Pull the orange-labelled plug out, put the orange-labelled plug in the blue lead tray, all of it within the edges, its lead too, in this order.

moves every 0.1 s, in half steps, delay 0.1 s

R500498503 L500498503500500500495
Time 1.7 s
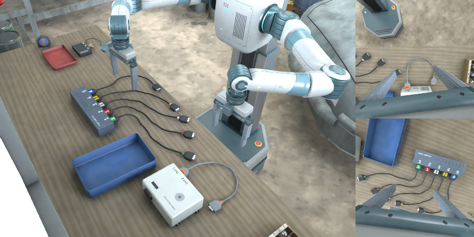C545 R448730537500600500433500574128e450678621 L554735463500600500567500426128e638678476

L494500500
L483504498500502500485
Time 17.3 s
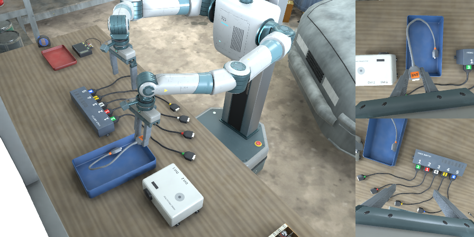C545 R448730537500600500433500574128e452685619 L470752466488599491433499575039e559691498

L486608507500500500500
L490584505
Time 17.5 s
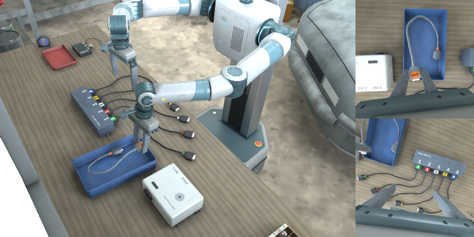C545 R448730537500600500433500574128e452685619 L468764466488599492434498575039e557699499

L495568506
L498558506
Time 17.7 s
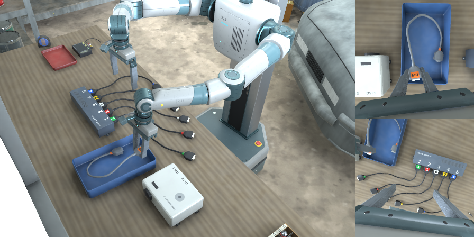C545 R448730537500600500433500574128e452685619 L467770466489599492433498575039e556703500

L499554504
L500554503
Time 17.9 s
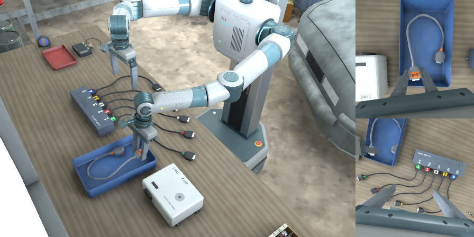C545 R448730537500600500433500574128e452685619 L467774467489599492433498575039e555706500

R502498501 L500552503
L503548503
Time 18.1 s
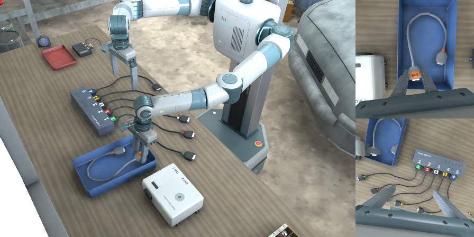C545 R448730537500600500433500574128e452685619 L466778467489599492433498575039e555708501

L503540503
L503524503
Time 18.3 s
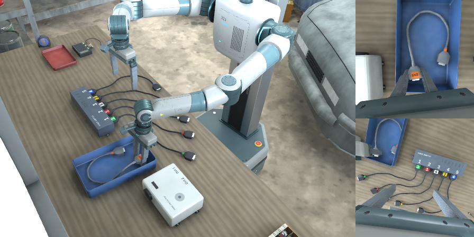C545 R448730537500600500433500574128e452685619 L466782467489599492433498575039e555710501

hold
hold
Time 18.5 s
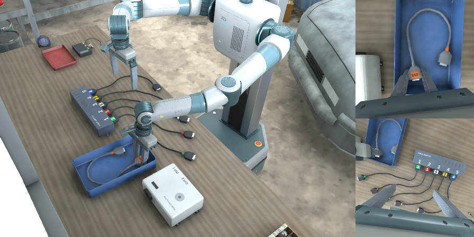C545 R448730537500600500433500574128e452685619 L466784467488599492433498575039e555711501

hold
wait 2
L503498503
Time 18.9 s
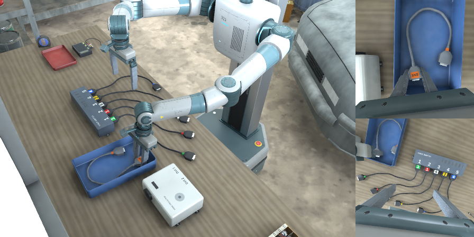C545 R448730537500600500433500574128e452685619 L466784467488599492433498575039e555711502

hold
hold
L503498503500500500511
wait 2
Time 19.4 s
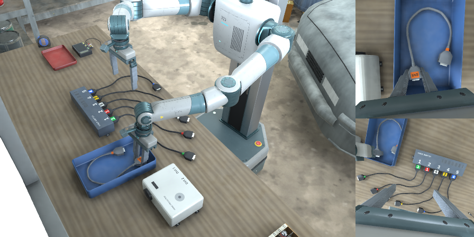C545 R448730537500600500433500574128e452685619 L466784467488599492433498575044e555711502

hold
L506490502e488492508
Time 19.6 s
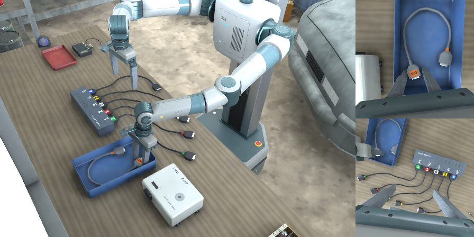C545 R448730537500600500433500574128e452685619 L466784467489599492433498575050e555711502

L506478502e490484505
L507452504
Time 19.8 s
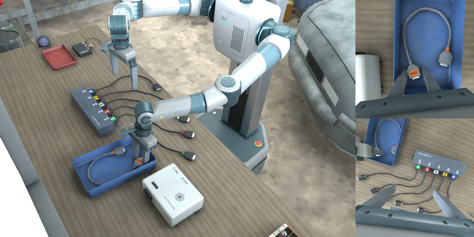C545 R448730537500600500433500574128e452685619 L466784467489599492433498575050e555711502

L508422507500500500500
L509392508500500500518
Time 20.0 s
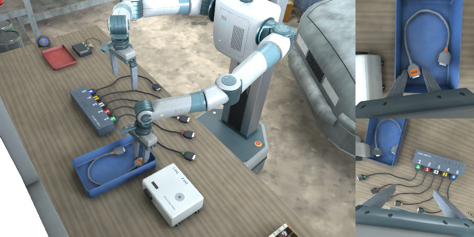C545 R448730537500600500433500574128e452685619 L467779467489599492433499575050e556707500

L510368506
L511358509500500500527
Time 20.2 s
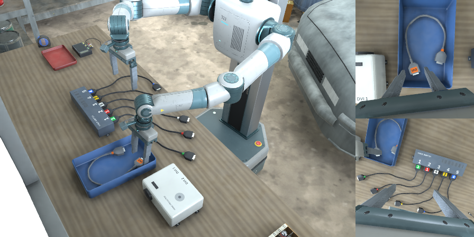C545 R448730537500600500433500574128e452685619 L467772467489599492433499575068e556705500

L511358509
L509378508501500498508
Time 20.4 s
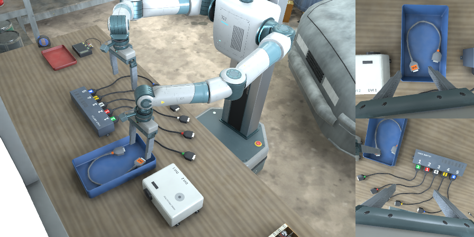C545 R448730537500600500433500574128e452685619 L468762468488599492433499575092e557700499

L509406505e487446518
L506438505
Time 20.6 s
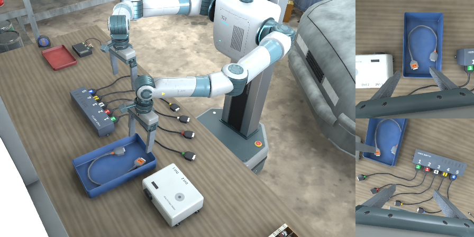C545 R448730537500600500433500574128e452685619 L468751468489599492433498575100e557693499

hold
hold
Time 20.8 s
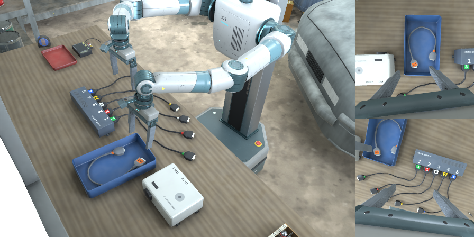C545 R448730537500600500433500574128e452685619 L469748468489599492433498575100e557691500

hold
hold
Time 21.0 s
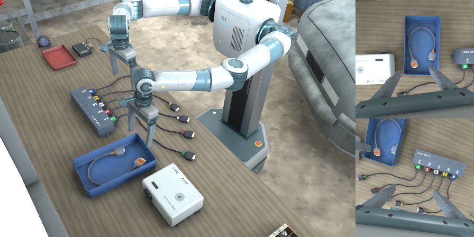C545 R448730537500600500433500574128e452685619 L469746468489599492433499575100e557689500

hold
hold
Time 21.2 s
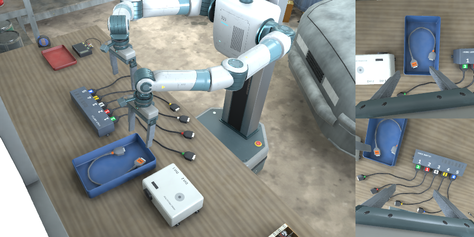C545 R448730537500600500433500574128e452685619 L469746468489599492433499575100e557689500

hold
hold
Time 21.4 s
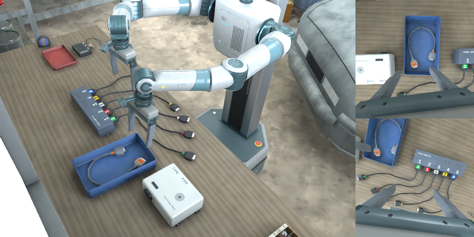C545 R448730537500600500433500574128e452685619 L469746468489599492433499575100e557689500

hold
hold
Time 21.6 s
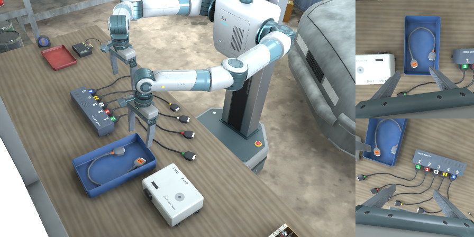C545 R448730537500600500433500574128e452685619 L468746468489599492433499575100e557689500

done
